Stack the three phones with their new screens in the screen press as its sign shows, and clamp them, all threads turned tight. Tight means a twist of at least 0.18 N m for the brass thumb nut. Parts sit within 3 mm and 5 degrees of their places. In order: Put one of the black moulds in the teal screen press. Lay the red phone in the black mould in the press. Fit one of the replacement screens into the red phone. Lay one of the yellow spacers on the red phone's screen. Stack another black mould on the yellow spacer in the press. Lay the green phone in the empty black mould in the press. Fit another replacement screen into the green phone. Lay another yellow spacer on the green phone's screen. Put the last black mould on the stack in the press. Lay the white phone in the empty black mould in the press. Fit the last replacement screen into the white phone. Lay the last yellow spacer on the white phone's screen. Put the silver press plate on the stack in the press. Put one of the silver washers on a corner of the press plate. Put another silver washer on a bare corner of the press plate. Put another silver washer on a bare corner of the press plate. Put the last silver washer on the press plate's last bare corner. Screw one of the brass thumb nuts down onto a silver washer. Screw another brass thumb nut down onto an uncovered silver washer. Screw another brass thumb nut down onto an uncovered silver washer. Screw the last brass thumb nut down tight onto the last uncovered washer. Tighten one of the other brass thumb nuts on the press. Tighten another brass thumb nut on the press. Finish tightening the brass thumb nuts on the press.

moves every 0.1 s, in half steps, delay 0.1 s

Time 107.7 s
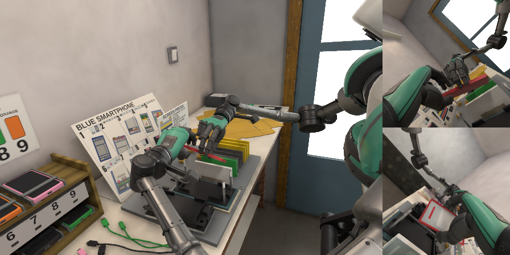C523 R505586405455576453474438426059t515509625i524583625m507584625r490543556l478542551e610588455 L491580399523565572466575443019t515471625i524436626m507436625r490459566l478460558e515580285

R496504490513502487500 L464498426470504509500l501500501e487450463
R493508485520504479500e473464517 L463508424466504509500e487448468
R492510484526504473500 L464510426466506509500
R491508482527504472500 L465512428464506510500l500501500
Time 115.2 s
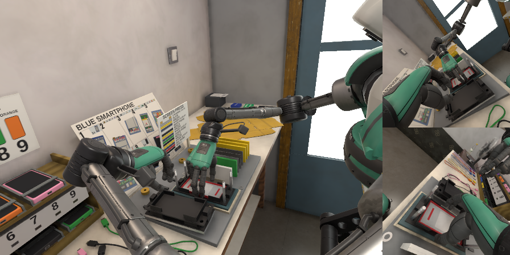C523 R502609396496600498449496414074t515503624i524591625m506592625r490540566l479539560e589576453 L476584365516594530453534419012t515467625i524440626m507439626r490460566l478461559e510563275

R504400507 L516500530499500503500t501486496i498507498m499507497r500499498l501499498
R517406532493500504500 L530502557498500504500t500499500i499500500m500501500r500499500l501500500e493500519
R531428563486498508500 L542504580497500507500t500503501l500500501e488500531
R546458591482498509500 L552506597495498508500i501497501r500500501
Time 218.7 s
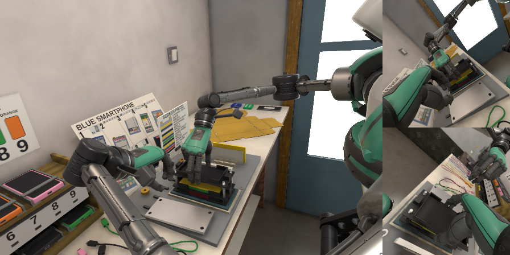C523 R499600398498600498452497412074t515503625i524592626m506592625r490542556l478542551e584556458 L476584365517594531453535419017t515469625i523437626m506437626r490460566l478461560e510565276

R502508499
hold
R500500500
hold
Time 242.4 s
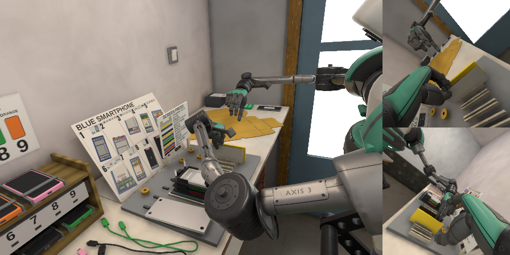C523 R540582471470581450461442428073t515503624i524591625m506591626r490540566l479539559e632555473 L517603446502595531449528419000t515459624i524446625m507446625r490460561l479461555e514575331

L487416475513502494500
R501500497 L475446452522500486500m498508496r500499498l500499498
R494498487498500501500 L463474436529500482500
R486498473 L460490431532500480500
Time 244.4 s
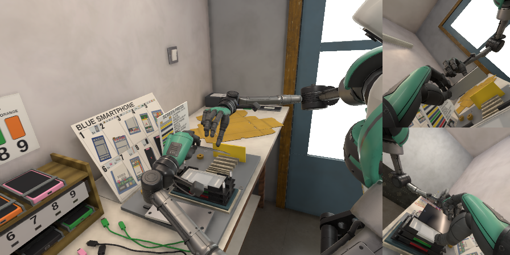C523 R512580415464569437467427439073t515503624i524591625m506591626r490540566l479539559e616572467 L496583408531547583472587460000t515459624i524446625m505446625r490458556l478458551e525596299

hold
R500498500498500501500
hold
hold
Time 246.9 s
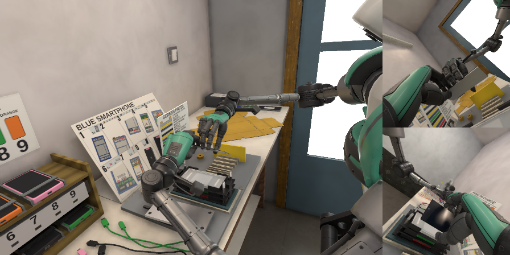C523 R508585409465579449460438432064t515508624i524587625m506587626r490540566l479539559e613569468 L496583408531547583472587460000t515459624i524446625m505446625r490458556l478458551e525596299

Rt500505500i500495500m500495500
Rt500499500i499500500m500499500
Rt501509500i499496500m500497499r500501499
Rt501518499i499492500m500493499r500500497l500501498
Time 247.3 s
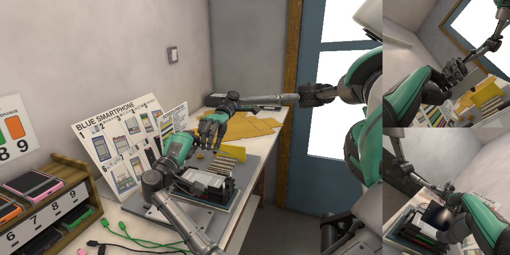C523 R508585409465579449460438432059t515510624i524584625m506584626r490540566l479539559e613569468 L496583408531547583472587460000t515459624i524446625m505446625r490458556l478458551e525596299

Rt502525497i499488499m500489498l501500497
Rr500500497l501501497
Rt501524496i500487499m500487498r500500497l501501498
Rr500500497l500500498
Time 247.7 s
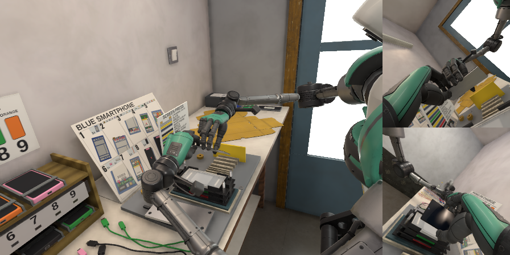C523 R508585409465579449460438432056t515512625i523583625m506583625r490540563l479539557e613569468 L496583408531547583472587460000t515459624i524446625m505446625r490458556l478458551e525596299

Rr500500497l500500498
Rm500488498r500500497l500500498
Rt502528494i499485498m499486497l500501498 Lt502487496i498507498m500506497r500499500
Rt502534492i498482498m499483496r500501498l500501498 Lt501496499i499502499m500502499
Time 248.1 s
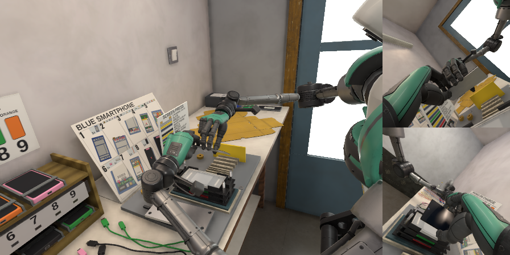C523 R508585409465579449460438432056t515512625i524583625m507583625r491540559l479540554e613569468 L496583408531547583472587460000t515459624i524446625m505446625r490458556l478458551e525596299

Rt502535492l500501498 Lt500501500i500499500m500499500r500501500
Lt500501500r500501500
Rr499501499l500501499 Lt500502500i500498500m500498500
Lt500502500i500498500m500498500
Lt500507500i500494500m500494500r500500501l500501501
Rt503535491r500501499 Lm500496500r500502503
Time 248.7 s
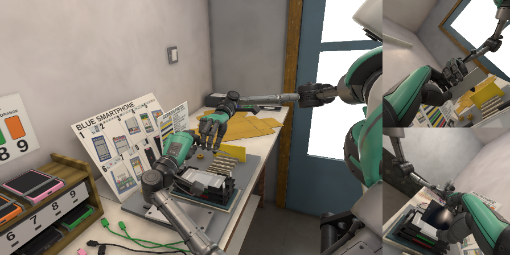C523 R508585409465579449460438432055t515512625i524583625m506583625r490541557l478542551e613569468 L496583408531547583472587460004t515462625i524443625m506443625r490459556l478458551e525596299

Li500497500r500501506l501502505
Lm501499500r500501504l501501503
L500498496r500500503l501501506
L492488475r500500502l500501504e494490478
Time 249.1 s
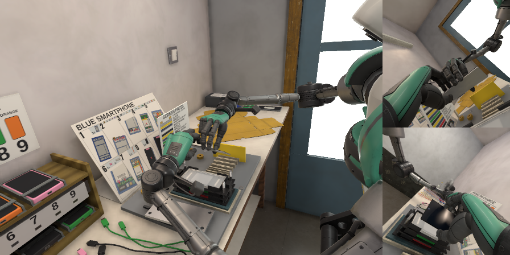C523 R508585409465579449460438432055t515513624i524583626m506583625r490542556l478542551e613569468 L496583408531547583472587460014t515468625i524439625m506439625r490460561l479460555e525596299

R499500498502500499500 L481478453494500501500r500500502l500501504
R499502494507500496500 L472480435483502506500r500500502
R494506487512498493500 L468490428471504511500r500500502
R490510480520498487500 L465498428463504513500r500500502
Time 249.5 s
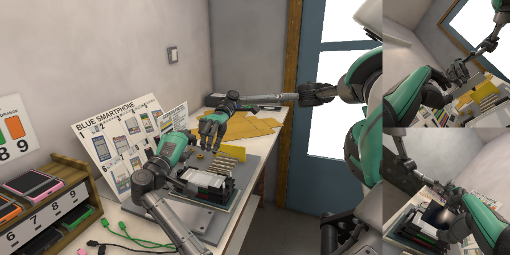C523 R508585408467581451459441430055t515513624i524583626m506583625r490542556l478542551e613568468 L492581398530555578470583454014t515468625i524439625m507439625r490460564l478461559e522593292

R484512474528498481500e453458500 L465502432462502514500
R483514473534498479500e445450498 L467504434462502514500
R482516471534498479500e440452490 L468504433462504514500
R482516471534498479500 L468504433461504512500
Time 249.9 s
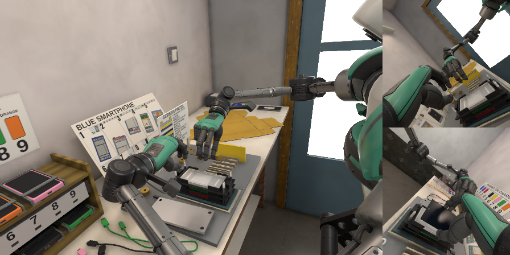C523 R505589404479592468454462420055t515513624i524583626m506583625r490542556l478542551e604561468 L484582383525576560461565434014t515468625i524439625m507439625r490460565l478461559e517583283

R481516469534498479500 L468502435461504512500
R484524470534498479500 L471506441465504512500
R485530472531498481500 L475502447470502512500
R491536482520500487500 L483502464479502508500
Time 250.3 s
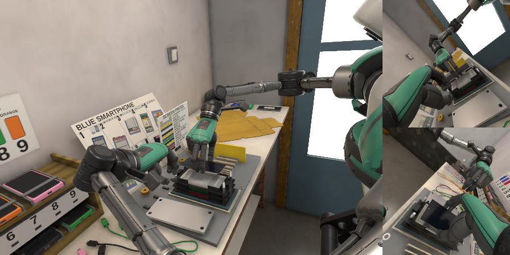C523 R502594398494599491452489413055t515513624i524583626m506583625r490542556l478542551e591553463 L478584369519590538455543422014t515468625i524439625m507439625r490460565l478461559e513573280

R498538492 L491500482489502505500
R501526502 L499500494
L502498499498500501500
hold
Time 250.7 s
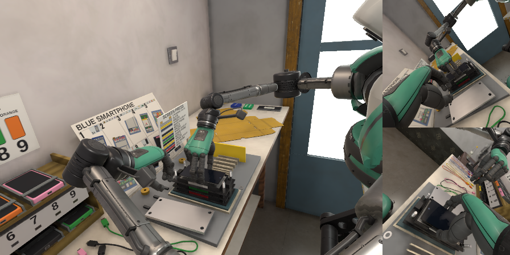C523 R502600397498600497451497413055t515513624i524583626m506583625r490542556l478542551e586553459 L476584365516594531453535419014t515468625i524439625m507439625r490460565l478461559e512571279

L500500500
hold
hold
R502506499
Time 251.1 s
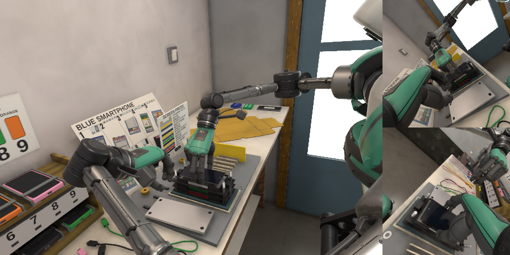C523 R502600397498600497451496413055t515513624i524583626m506583625r490542556l478542551e586553460 L476584365516594531453535419014t515468625i524439625m507439625r490460565l478461559e512570279

R502512499
R502510499
hold
hold
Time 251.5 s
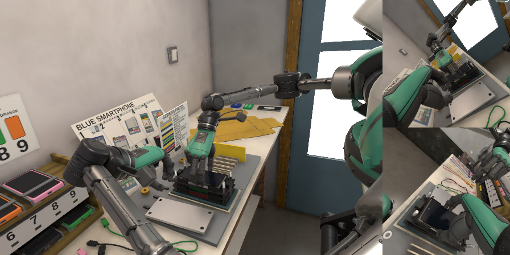C523 R502602397498600497451496413055t515513624i524583626m506583625r490542556l478542551e586554459 L476584365516594531453535419014t515468625i524439625m507439625r490460565l478461559e512570279

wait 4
R501498502
hold
hold
hold
R501500497
hold
hold
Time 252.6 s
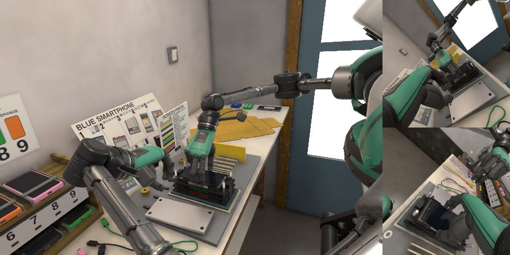C523 R502602397498600497451496413055t515513624i524583626m506583625r490542556l478542551e586554460 L476584365516594531453535419014t515468625i524439625m507439625r490460565l478461559e512570279

hold
Rt501518497i500491499m500491498
Rt500501500i500499500m500499500
Rt500499500i500501500m500501500
Rt500499500i500502500m500502500
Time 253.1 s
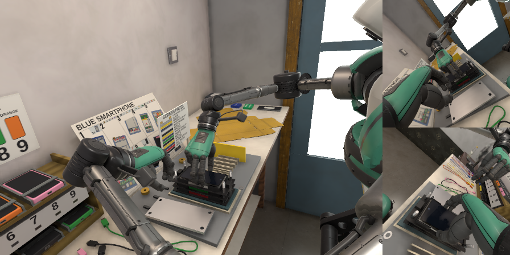C523 R502602397498600497451496413058t515511624i524583625m506583626r490542556l478542551e586554460 L476584365516594531453535419014t515468625i524439625m507439625r490460565l478461559e512570279

Rt500499500i500503500m500502500
Rt500499500i500503500m500503500
Rt500493500i500506500m500505500r500500503l500498502
Rt500495500i500503500m500504500r500499504l501497503
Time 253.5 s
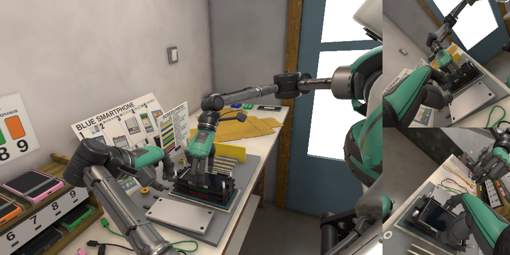C523 R502602397498600497451496413063t515509624i524587626m506586626r490542556l478542551e586554459 L476584365516594531453535419014t515468625i524439625m507439625r490460565l478461559e512570279

Rt500497500i500501500m500501500r500497505l501498505
Rt500501500i500498500m500498500r500499506
Rm500498500
Rr500501503l500500502
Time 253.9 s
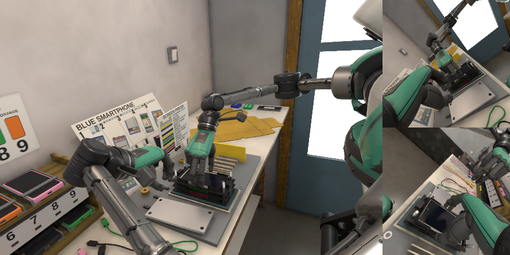C523 R502602397498600497451496413068t515505624i524589626m506588626r490540563l479539556e586554459 L476584365516594531453535419014t515468625i524439625m507439625r490460565l478461559e512570279

Rr500500502
Rl500500502
Rl500500502
R497496502502500499500r500500501
R489490505503500498500
R487488506503500498500
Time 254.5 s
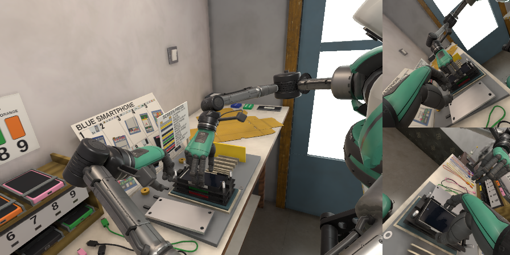C523 R502602397498600497451497413067t515506624i524588626m506588626r490540566l478539559e586554459 L476584365516594531453535419014t515468625i524439625m507439625r490460565l478461559e512570279

R492492502
R498496501502500499500
hold
hold
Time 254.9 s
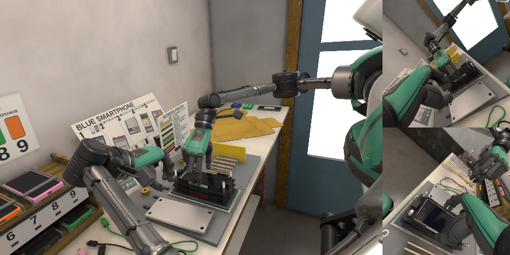C523 R500600398499600499451499413067t515506624i524588626m506588626r490540566l478539559e584553458 L476584365516594531453535419014t515468625i524439625m507439625r490460565l478461559e512570279

R502500499t500506500i500495500m500494500
Rt500511500i500490500m500489500
Rt500512500i500489500m500488500
Rt500511500i500488500m500489500
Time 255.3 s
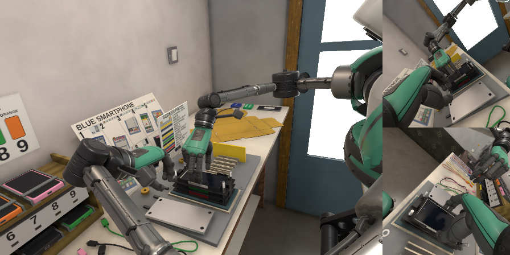C523 R500600398499600499451499413053t515513624i524581626m506580626r490540566l478539559e584553458 L476584365516594531453535419014t515468625i524439625m507439625r490460565l478461559e512570279

Rt500503500i500495500m500494500
Rt500502500i500495500
Rt500503500m500499500
Rt501507499i499495499m500496499r500500499
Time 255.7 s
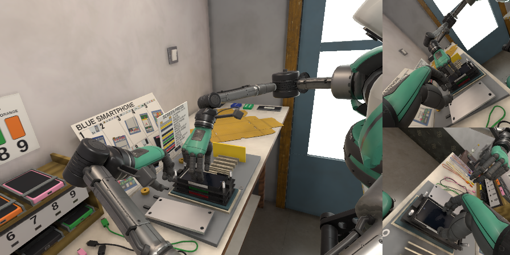C523 R500600398499600499451499413038t515519624i524573626m506572626r490540566l478539559e584553458 L476584365516594531453535419014t515468625i524439625m507439625r490460565l478461559e512570279

Rt500501500i500499500m500499500r499500500
Rt500501500
Rt500499500
Ri500501500
Rr501500500
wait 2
R500500500
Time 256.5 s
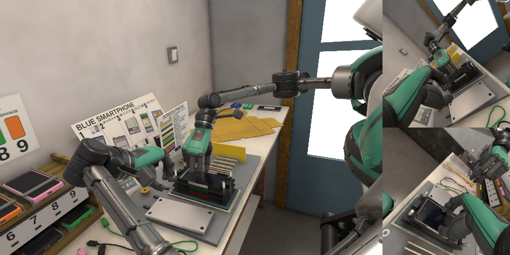C523 R500600398499600499451499413033t515523624i524571625m506571626r490540566l478539559e584553458 L476584365516594531453535419014t515468625i524439625m507439625r490460565l478461559e512570279

R500504500
R500506500
R500506500e498496501
R500504500 Le498494497
R500504500
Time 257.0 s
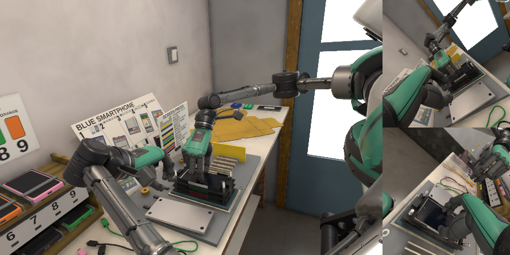C523 R500601398499600499451499413033t515523624i524571625m506571626r490540566l478539559e584553458 L476584365516594531453535419014t515468625i524439625m507439625r490460565l478461559e512571279

R500500500 Le501502502
hold
hold
L500500500
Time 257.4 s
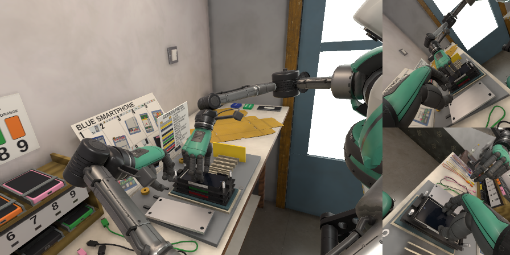C523 R500601398499600499451499413033t515522624i524571625m506571626r490540566l478539559e584552458 L476584365516594531453535419014t515468625i524439625m507439625r490460565l478461559e512571279

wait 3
R501502502
R499502503
R497502502
R497502502
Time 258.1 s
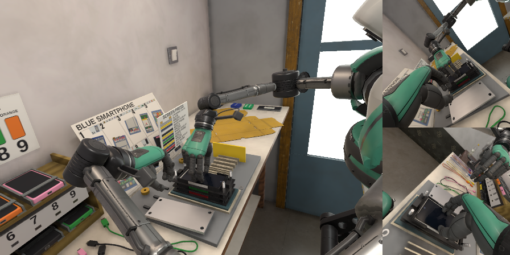C523 R500601398499600499451499413034t515523624i524571625m506571626r490540566l478539559e584552458 L476584365516594531453535419014t515468625i524439625m507439625r490460565l478461559e512571279

R497502502
R497500502
R497500502m500501500
R497500502
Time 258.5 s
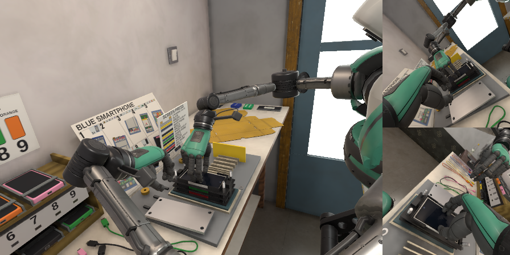C523 R499601398499600499451499413033t515523624i524571625m506571625r490540566l478539559e583553458 L476584365516594531453535419014t515468625i524439625m507439625r490460565l478461559e512571279

R498498501
R500490500
R500484500
R500486500
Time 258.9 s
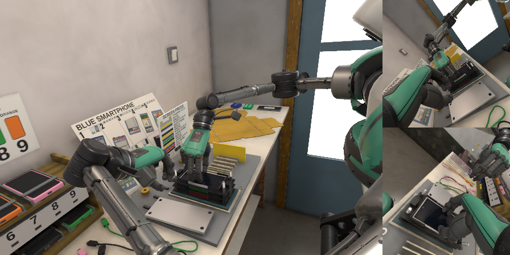C523 R499601398499600499451499413034t515523624i524571625m506572625r490540566l478539559e583553458 L476584365516594531453535419014t515468625i524439625m507439625r490460565l478461559e512571279

hold
hold
hold
R503472505t500494500i500506500m500506500 L507500512t500497499i500499500
